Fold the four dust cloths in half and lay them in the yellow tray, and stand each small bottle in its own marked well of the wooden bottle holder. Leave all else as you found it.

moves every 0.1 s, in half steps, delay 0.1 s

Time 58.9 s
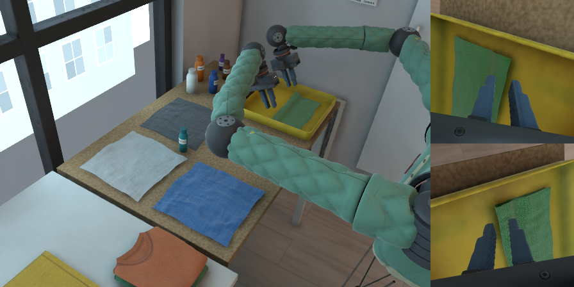C539 R594709618540588476575453454018e697653615 L566709574540589476425546547019e518664462

R496464501509500514500 L497466500507500512500e504468505
R496466501509500514500 L497466500507500512500
R499472498506500511500 L499472498506500511500
R500480497504500507500 L497482497504498507500
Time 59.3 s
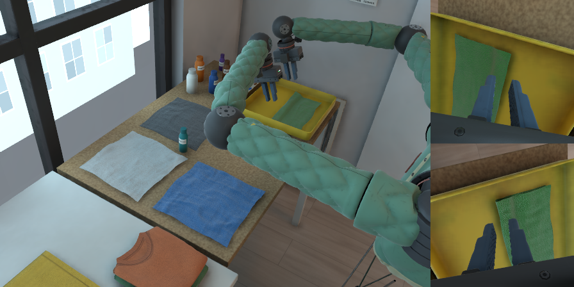C539 R592702619530594482580465451018e702650615 L565702574531593482421536549019e517656461

R499486498502500506500 L497486500504498505500
R499492498 L499492498503500503500
hold
hold
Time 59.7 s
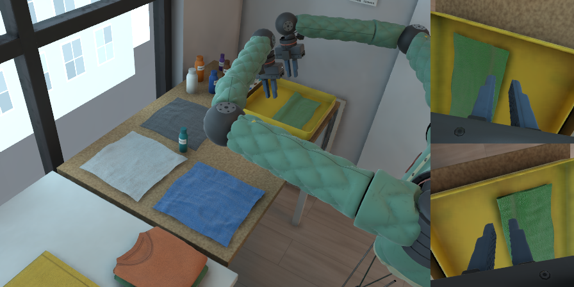C539 R592700619526595484581469451018e704650615 L565699574527595484419531549019e516653461

R498496491500500500526 L498496491500500500525
R496496485 L496496485
R490496475501500502500 L490498475
R483498464 L483500464501500502500
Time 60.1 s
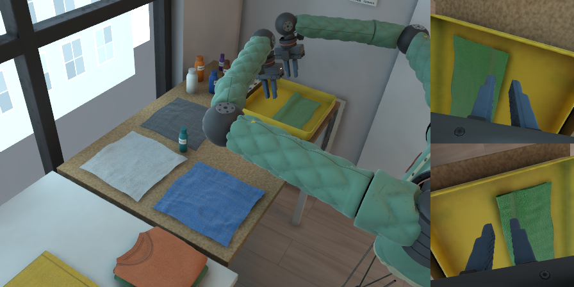C539 R592700618526595484581469451033e703650615 L564699573527595484419531549029e515653459

R476500452503500503500 L478500451503500503500
R471500443503500503500e478504502 L473498442503500503500e470502457
R468500433503500503500e461502503 L468500433503500503500e468500449
R464498428503500503500e456502503 L466500427501500504500e464506444
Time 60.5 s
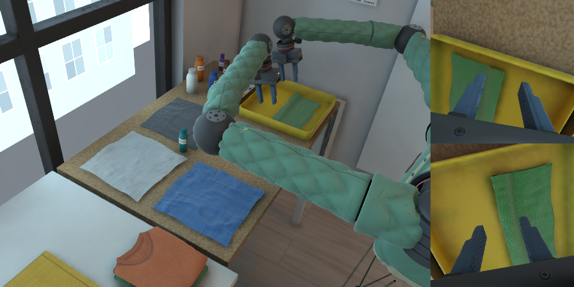C539 R587700608524596485582471450044e700650615 L560700564525596486418529550044e509653450

R464500428501500504500e456502503 L466500427501500504500e468506443
R464502426501500504500e453504503 L466502427503500503500e469508437
R466500427501500504500e452504501 L464500428503500503500e469506437
R464500426504500505500e449504501 L464500426501500504500e473506439
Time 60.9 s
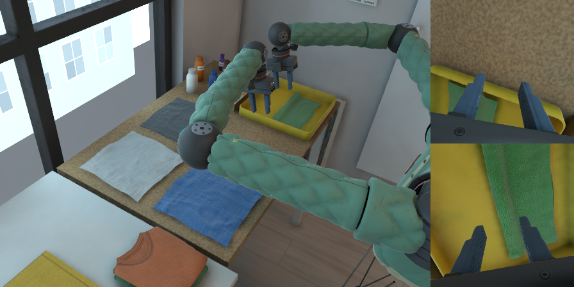C539 R579701593522597487583474450044e692650616 L552701548522597487417525550044e500653435

R464500428504500505500e446504501 L466502427501500504500e476506434
R461500425501498504500e442504499 L464502426501500504500e476506437
R464500428501500504500e443504498 L464500428503500503500e479506437
R466502427501500504500e439502496 L466500427503498503500
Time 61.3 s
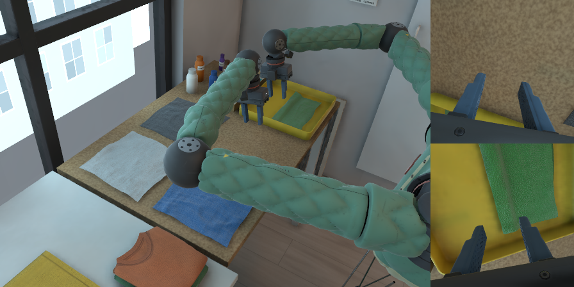C539 R570702577519598489584478450044e682650616 L544702532519598489416522550044e494653418

R464500428503500503500 L466500427501498504500
R463500427504500505500 L464500426501500504500
R464500428502500506500 L464500428503500503500
R464502428501500504500 L464502428503500503500e490502428
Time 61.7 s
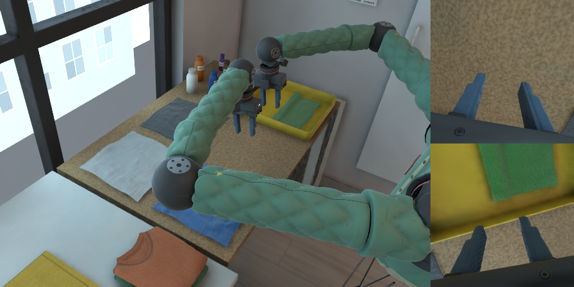C539 R562703561516598491584482450044e670649615 L536703516516598491416519550044e490653401

R464502426501500504500 L464502426502500506500
R464502426501500504500e432500487 L464500426
R466500427504500505500 L464500426501500504500
R463500427504498505500 L464500426503500503500
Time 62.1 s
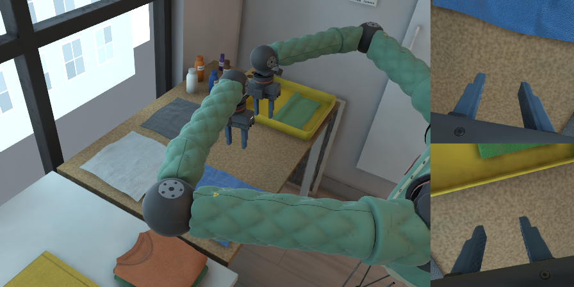C539 R554704546513599492585485449044e657649612 L528703501513599493415515550044e488652383

R463502427501498504500 L466502427503500503500
R464500428501500504500e428500476 L465502430501498504500
R464500428502500506500 L464502428502498506500e507504424
R464500428 L466500427e509504420
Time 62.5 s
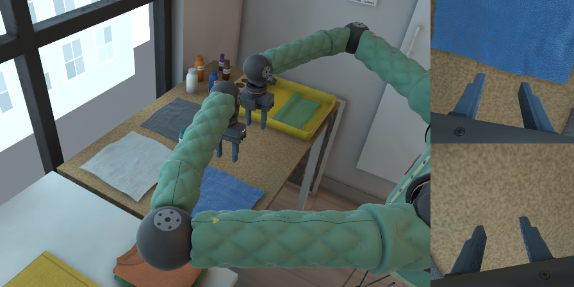C539 R546704530510599494586489450044e642649608 L519704485510599494414511550044e488653365

R466500427503500503500 L466500427503500503500e513502424
R465502430504500505500 L467502429501500504500
R465502430502500506500 L466502427501500504500
R465500430501500504500 L465500430502500506500
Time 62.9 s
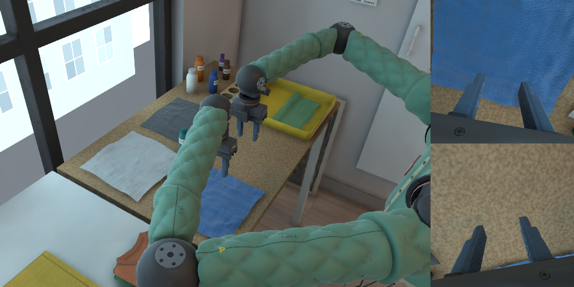C539 R538705515507600497586492450044e627648602 L512705469507600496414508550044e491653346

R468502430501500504500 L467500432
R465502430502500506500e430504457 L467500429501500504500
R465500430e430502454 L467502429502500506500
R468502433501498504500e435504453 L468504433
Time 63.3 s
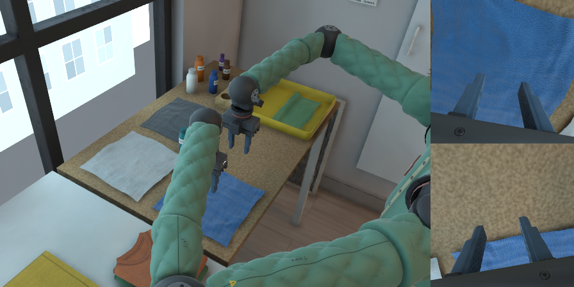C539 R529706499504600498586496450044e612648593 L503706453504600498414504550044e496654328

R471512441502498506500e444510458 L471510441503500503500
R475520451e452512462 L475518451503498503500
R485532466e464524473 L485530466e513512471
R493544482501500502500 L493544482498500501500
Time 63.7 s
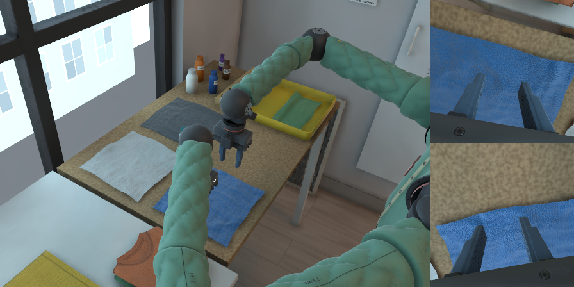C539 R522709485501600500587499450044e600648584 L496709440501600500413501550044e503656314

R499542496 L498542494
R502540499 L502540499
R502524499 L503522500
R503514500 L503512500
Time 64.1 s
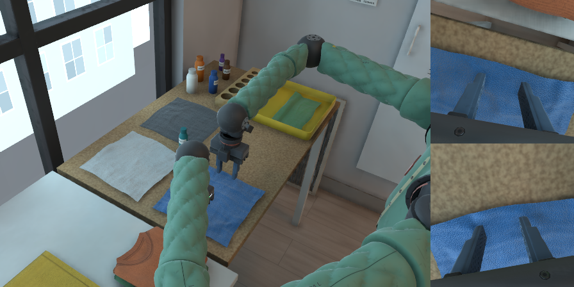C539 R521719483500600500587500450044e597654582 L495719437501600500413501550044e504658312

L503504500
L503500500
hold
hold
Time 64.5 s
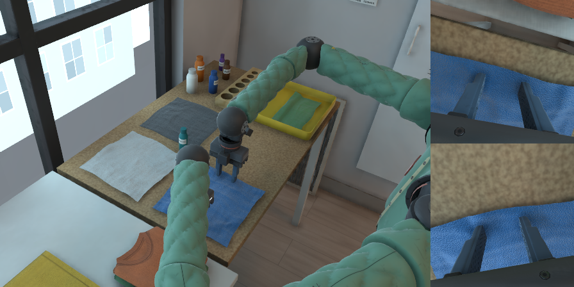C539 R521721483500600500587500450044e597655582 L495721437501600500413501550044e504659312

hold
R503498500
R504498502 L504496502
hold
L504496502
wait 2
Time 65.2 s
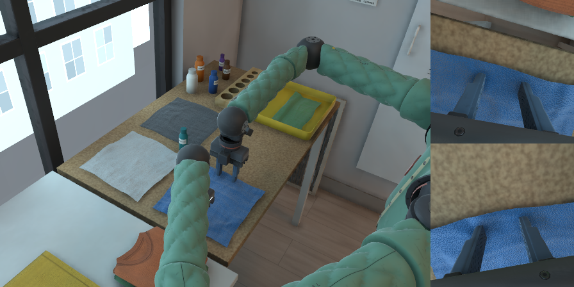C539 R521721483500600500587500450044e598655583 L495721437501600500413501550044e504659312

R501498502
R504504502 L501502502501500502500
R506508501498500501500 L501508502
R503508500 L503508500
R501504502 L503504500
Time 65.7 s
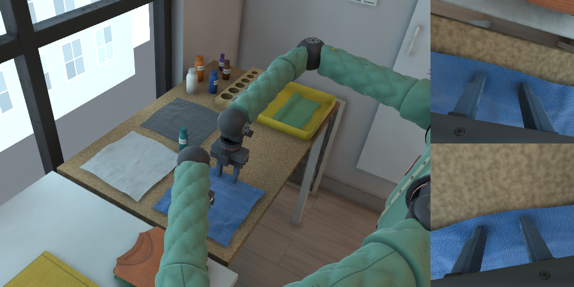C539 R522723483500600500587500450044e598656583 L495722437500600500413500550044e504660312

R502502499 L503502500
R502504499 L503504500
hold
L503502500
hold
R501502502
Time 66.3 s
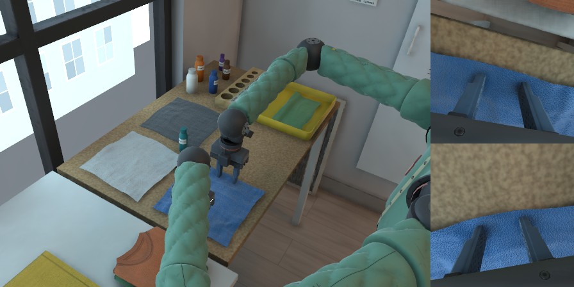C539 R522723483500600500587500450044e598656583 L495723437500600500413500550044e504660312

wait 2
R502502499500500500492 L503502500500500500492
hold
R503502500498500501492
L503502500500500500492
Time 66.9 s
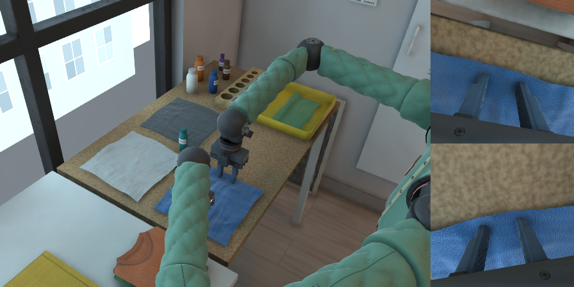C539 R521723483500600500587500450031e598656583 L495723437500600500413500550037e504660312

R503502500500500500492
L503502500500500500492
R501502502500500500492
L503502500500500500492
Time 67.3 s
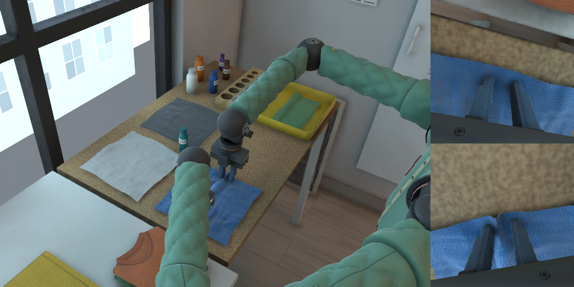C539 R521723483500600500587500450016e598656583 L495723437500600500413500550022e504660312

R503502500500500500493
L503502500500500500494
R503502500500500500497
L503502500500500500497
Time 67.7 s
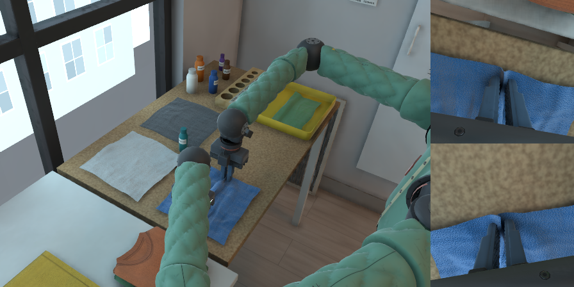C539 R521723483500600500587500450004e598656583 L495723438500600500413500550009e504660312

R504502499500500500497
L503502500500500500497
hold
hold
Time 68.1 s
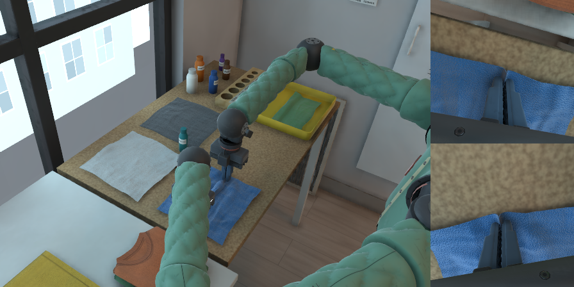C539 R521723483500600500587500450002e598656583 L495723438500600500413499550002e504660312

hold
hold
R504504499
hold
R504502499
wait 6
R504504499
hold
hold
R504500499 L503498500
R504496499 L503492500
R504486499 L503484500
R504474499 L503474500
R504464502 L503462500
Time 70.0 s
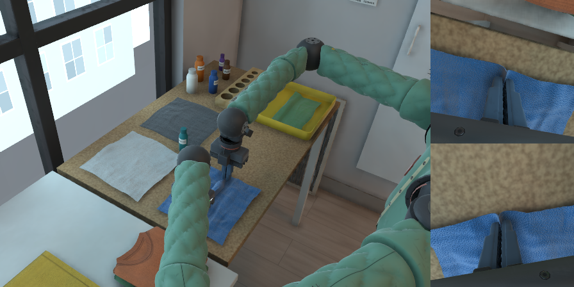C539 R521721483500600500587500450002e598656583 L495721438500600500413500550002e504660312

R504458502 L503456500
R503454500 L503454500
R502452499 L503454500
R503452500 L503452500
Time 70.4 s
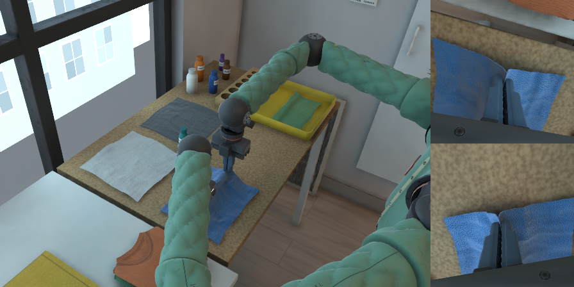C539 R522712483500600500587500450002e598652583 L495712437500600500413500550002e504657312

R503452500e497478497 L503450500
R503450500e497478497 L503450500
R503450500e497482497 L503450500
R503454500e497484497 L503452500
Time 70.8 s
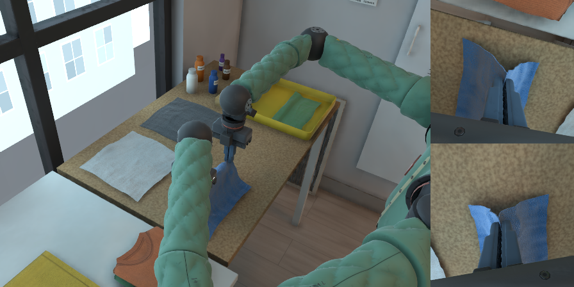C539 R522702483500600500587500450002e598646583 L495701437500600500413499550002e504654312

R501452502e497484497 L501452502
R501450502e499478496 L501452502
R503452500 L503452500e496484508
R504456499 L503454500
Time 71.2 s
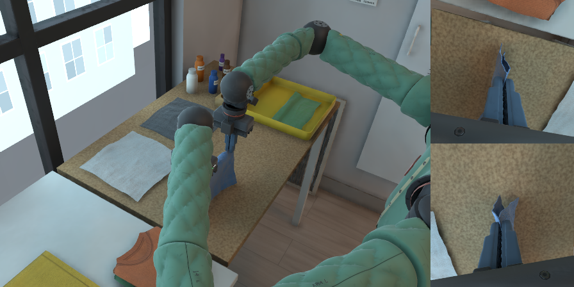C539 R522692483500600500587500450002e599640583 L495692438500600500413500550002e504651312

R504454499 L503452500
R504462502 L504464499497500500500
R503470500 L503472500
R503480500 L501478502
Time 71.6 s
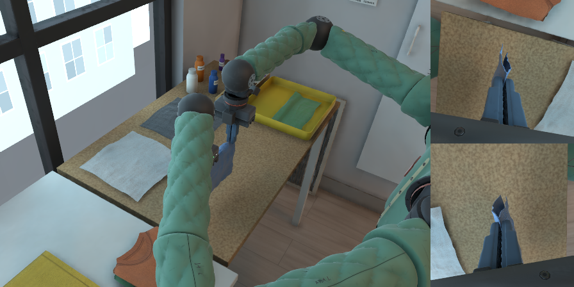C539 R522683483500600500587500450002e599636582 L495683437500600500413500550002e504647313

R503488500 L503484500
L503492500
hold
hold
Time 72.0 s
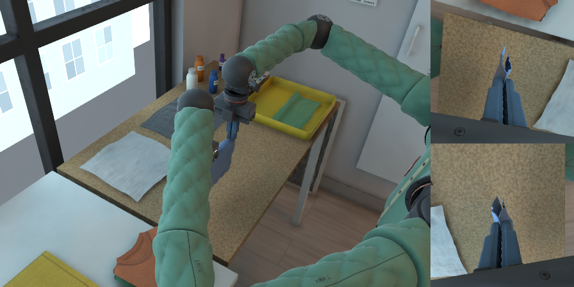C539 R522681483500600500587500450002e599635582 L495681437500600499413500550002e504646314

hold
hold
hold
hold
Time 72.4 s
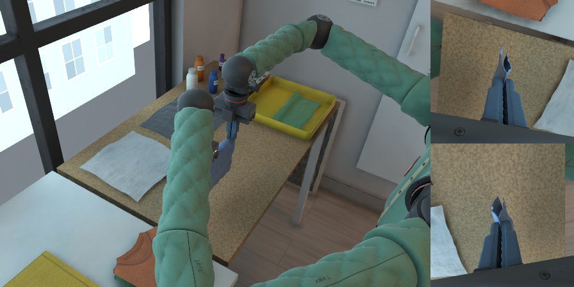C539 R522682483500600500587500450002e599635582 L495681437500600499413500550002e504646314

R501496502
hold
hold
hold
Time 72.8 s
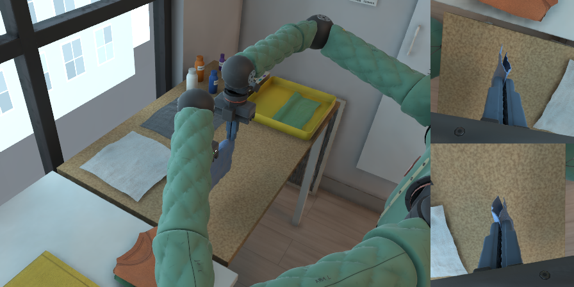C539 R522681483500600500587500450002e599635582 L495681437500600499413500550002e504646314

hold
hold
hold
hold
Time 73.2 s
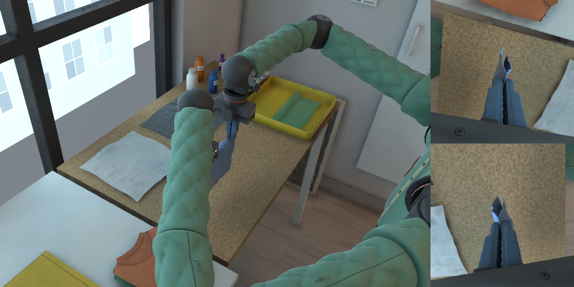C539 R522681483500600500587500450002e599635582 L495681437500600499413500550002e504646314

hold
hold
R507498505 L507496505
R513498510 L512496511
R522496521 L521496522
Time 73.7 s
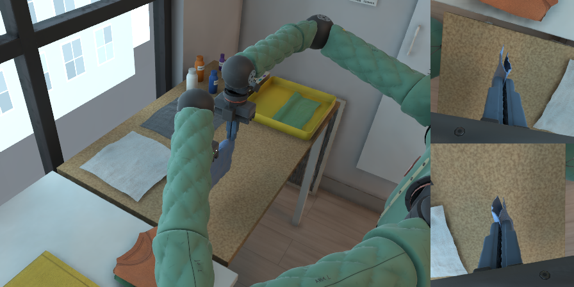C539 R522681483500600500587500450002e600635582 L496681438500600499413500550002e503646314

R528496531 L528496531
R537498542e537508532 L538498539
R545498548e546508537 L545498548
R552498556e556512542 L552496556
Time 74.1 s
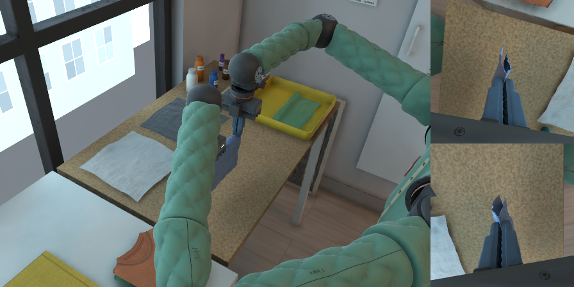C539 R527682490500600500587500450002e606635588 L501681444500600499413500550002e500645320

R555498561499500498500e561516543 L553498560
R557496562e570508543 L555496563
R557498562500502500500 L558498564
R557498562 L557496562
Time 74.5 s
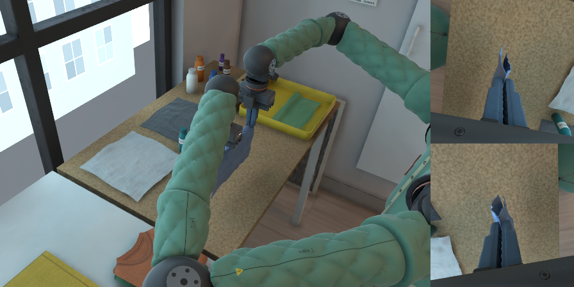C539 R539682503500600499587499450002e621636598 L512681457500600499413500550002e495643334

R557498562 L557496562e480492582
R557498562 L555498561502502499500e484490581
R557498562 L557498562
R557498562 L557498562
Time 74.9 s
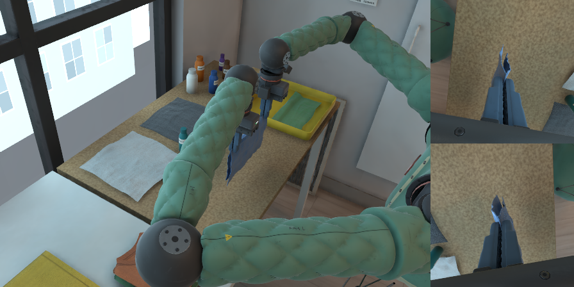C539 R551682516500600499586500450002e639638606 L524681471500600499414500550002e491641351

R557498562 L554498562
R557498559 L554498562
R555498561e583510519 L557498562e496494589
R555498561e584508516 L555496561e499492584
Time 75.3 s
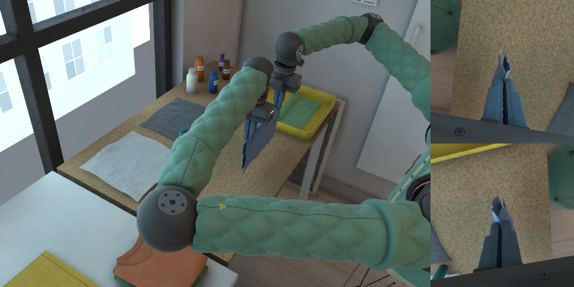C539 R563682530500600499586500450002e658641612 L536681485500600500414500551002e488640370

R555496561e584512513 L554496559e502496584
R554498559e584514511 L554498559
R553498557502502499500 L553498560
R555498561 L555498561
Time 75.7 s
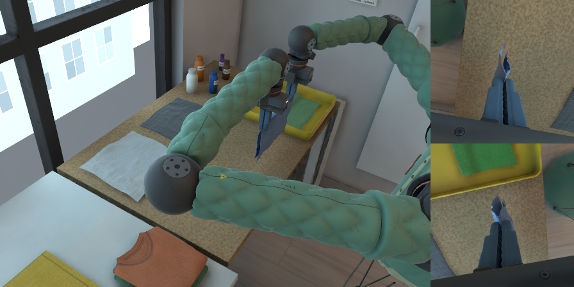C539 R575682544500600499586500450002e678643615 L548681499500600500414500550002e489637389

R554498559 L554498559
R554496559 L553496557
R554496556 L553496557e520494580
R556498558 L554498559
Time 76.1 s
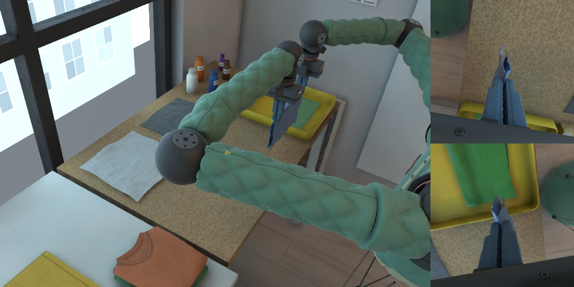C539 R587682558500600499586499449002e698646615 L560681513500600499414500550002e492636408

R555498561 L555498561501502502500
R554498559 L554498559
R553498557 L551496559
R553496557 L553498557502500499500
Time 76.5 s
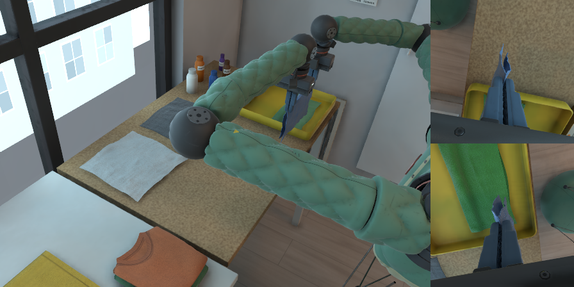C539 R599683572500600499586499449002e716649612 L572681527499600499414500551002e498634426

R554496559501502502500 L554498559e536498574
R554498559e569506477 L554496559
R554496559e562504477 L553496557
R552496556 L552498556
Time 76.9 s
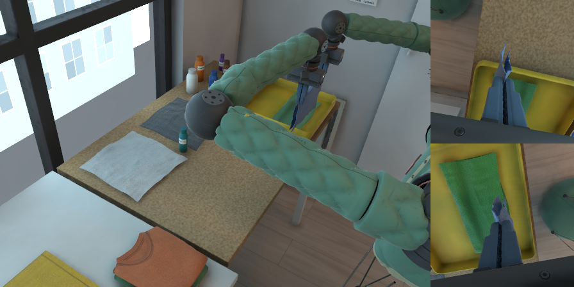C539 R611683585500600499586500448002e733651608 L584681540500600500414500551002e506632441

R545500548 L545498548
R538496539 L535496539
R529494528 L527496530
R518496519 L520498517
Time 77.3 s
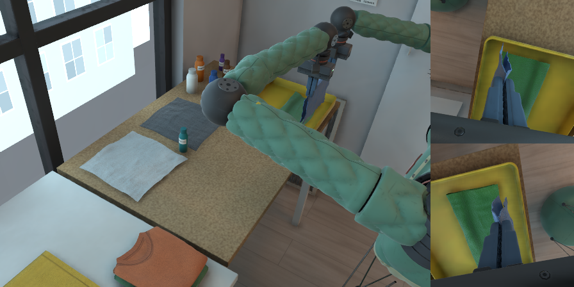C539 R621683597500600499586500448002e745652603 L594681552500600500414500551002e514632454

R512496511 L513498510
R505496503 L505496503
hold
hold
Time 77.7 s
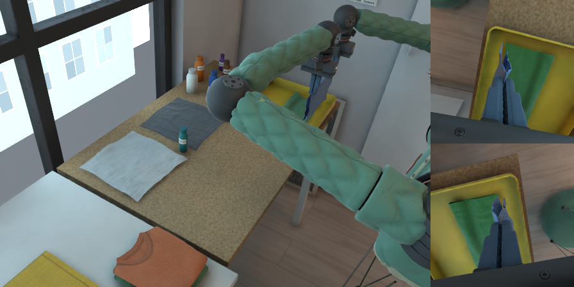C539 R624683600500600499586500448002e748652601 L597682555500600500414500551002e516632458

hold
hold
hold
R499496496 L499498493
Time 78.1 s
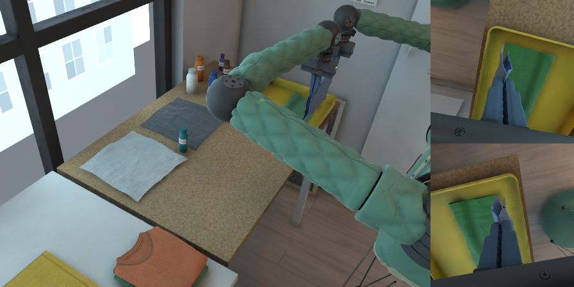C539 R624683600500600499586500448002e748652601 L597681555500600500414500551002e517632458

R498496494
hold
L500496497500502500500
hold
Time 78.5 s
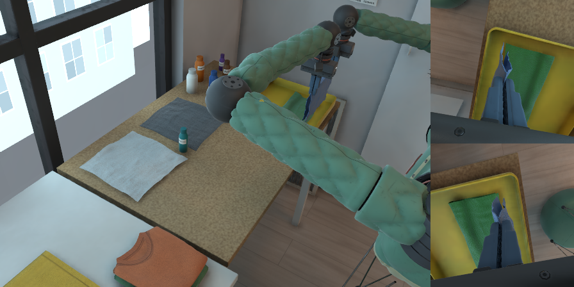C539 R624683600500600499586500448002e747652601 L596682555500600500414500551002e516632457

hold
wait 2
R502498496 L502500496
R502500496 L502504496
R502506496 L502508496
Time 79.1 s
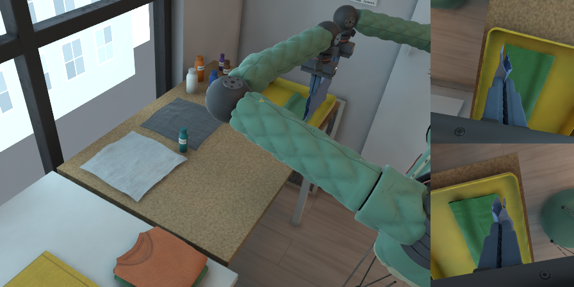C539 R624683600500600499586500448002e747652601 L597682555500600500415500552002e516632457

R502510496 L502512496
R503516497 L502518496
R503518497 L502522496
R502520496 L502524496
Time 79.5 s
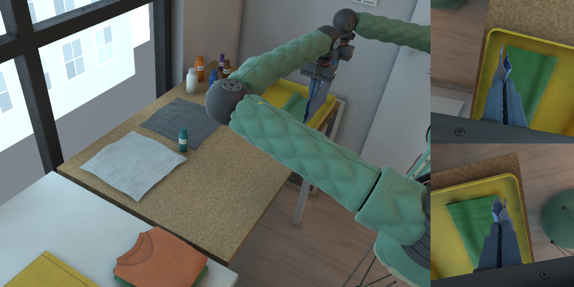C539 R624687600500600499585500448002e748653601 L597686555500600500415500552002e516634458

R502524496 L502528496
R499524498500502497500 L499528498499500498500
R493522501499502496500 L496526501497500497500
R488522505498500494500 L488522505498500494500e500520503
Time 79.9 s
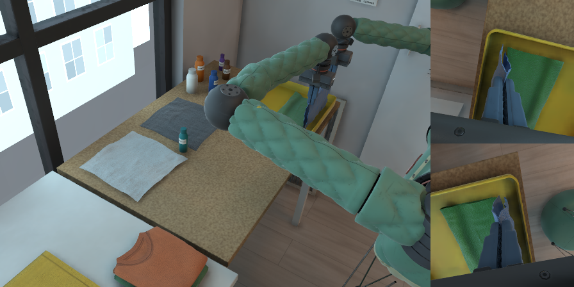C539 R624692600501600499585499447002e749653601 L597692555501600499415501552002e515638458

R485520507496500493500 L484520506496500493500e498522501
R484516508495500491500 L482518507495500491500e501536507
R481514508494500489500 L479516509494500489500e502538509
R479514509493500488500 L479516509493500488500e501532504
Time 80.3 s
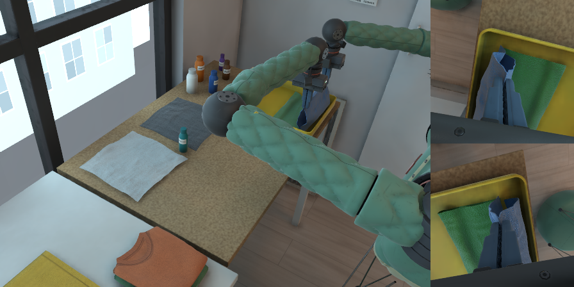C539 R621697602507600496585491448002e743654603 L593697557507600496415508552002e514643457

R479514509493500488500e451500520 L479514509493500488500e504534507
R481512511493500488500 L481512511493500488500
R481510511494500489500 L481512511493500488500
R482516510493500488500 L481516508493500488500
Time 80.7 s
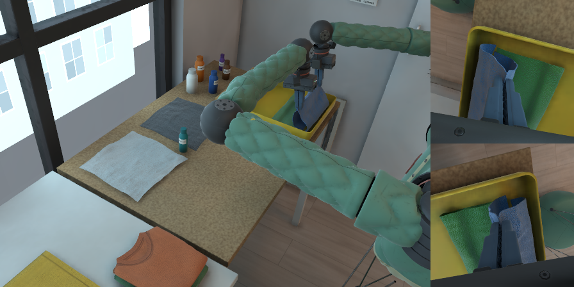C539 R616701605516598489584481449002e734653607 L589701560516598490416519551002e514649457

R481514511493500488500 L481514508493500488500
R479514509494500487500 L481514511493500488500
R481514508494500487500 L482514510494500487500
R482514510491500486500 L481514508494500487500
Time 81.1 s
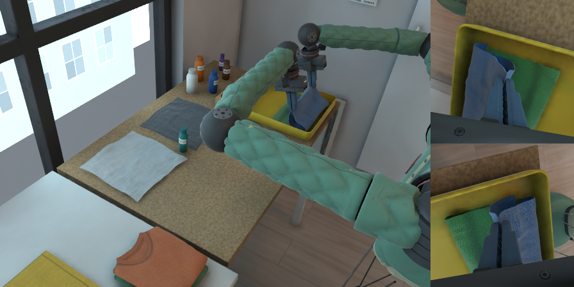C539 R611705607526595484581470450002e725654610 L584705563526595484419530550002e514656458

R482514510491500486500 L481516508491500486500
R482514510494500487500 L482516510493500488500
R482514510494500487500 L484516508493500488500
R482516507494500489500e449502511 L484516508493500488500
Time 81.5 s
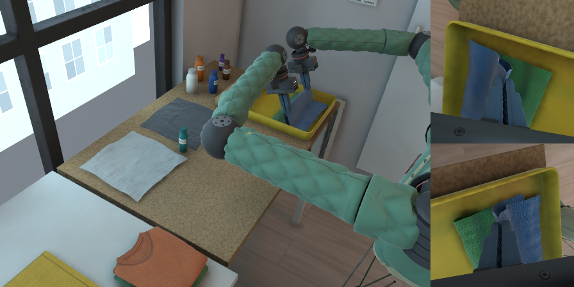C539 R607709610535591478577459452002e715655613 L580709565535591479422541548002e515662458

R482518507494500489500 L484516508494500489500
R484514508495500491500 L485516507495500491500
R487514506495500491500 L485516507496500493500e515518518
R488512505495500494500 L488512505495500494500
